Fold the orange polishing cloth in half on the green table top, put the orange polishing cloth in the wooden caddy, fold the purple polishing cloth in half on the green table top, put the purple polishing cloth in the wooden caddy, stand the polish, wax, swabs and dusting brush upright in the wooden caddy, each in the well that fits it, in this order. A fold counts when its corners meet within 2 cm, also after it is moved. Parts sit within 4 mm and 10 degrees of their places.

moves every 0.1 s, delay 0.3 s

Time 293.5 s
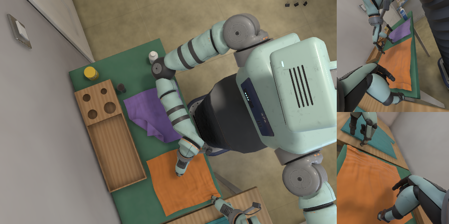C584 R512778224500600500457500410044t513501605i512578606m505537563e495737315 L550778188500600500590500457026t513487604i513433605m505464562e615683150

R501496510500516501500 L486495500500483501500
R501496510500516500500e508508496 L486495500500483500500
R501496509500517500500e510509495 L487495500500482500500
R501495509500517500500e513511494 L487495500500482500500
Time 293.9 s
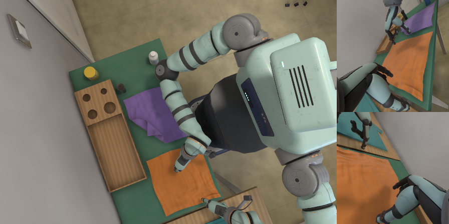C584 R512776228500600500435500424048t513498605i512580606m505537563e499741314 L543776187500600500598500482047t513501604i513420605m505464562e613686149

R501495509500517500500 L487496500500483500500
R501496509500516501500 L487496500499484500500e483509497
R500497508500514501500 L488496500499485500500
R500497507500511500500 L490496501500488501500
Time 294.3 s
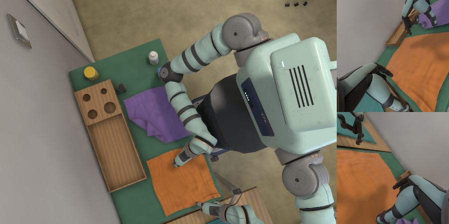C584 R513775232500600500418500443048t513498605i512580606m505537563e503746313 L537775186500600500600500509048t513502604i513420605m505464562e608691148

R501498505500508500500 L494497501500492501500
R501498503 L497497501
L500498501500499500500
hold
